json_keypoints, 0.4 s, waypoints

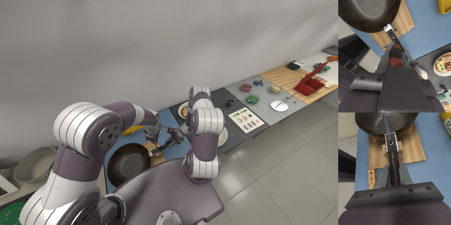R 300 -152 109, -1 73 -68, 100 1 0, 27. L 301 -75 268, 1 0 -100, 73 -68 0, 31. Base. Camera 9 -33 891, 56 -25 -79, -41 -91 0
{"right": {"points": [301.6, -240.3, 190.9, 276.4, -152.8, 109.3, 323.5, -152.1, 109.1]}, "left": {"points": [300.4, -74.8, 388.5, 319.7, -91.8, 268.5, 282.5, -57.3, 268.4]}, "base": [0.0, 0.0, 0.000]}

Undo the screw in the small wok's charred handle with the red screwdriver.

{"right": {"points": [301.8, -240.5, 191.0, 290.1, -152.7, 109.4, 310.1, -152.4, 109.3]}, "left": {"points": [304.2, -69.6, 383.8, 324.8, -66.3, 263.9, 284.1, -72.3, 263.8]}}
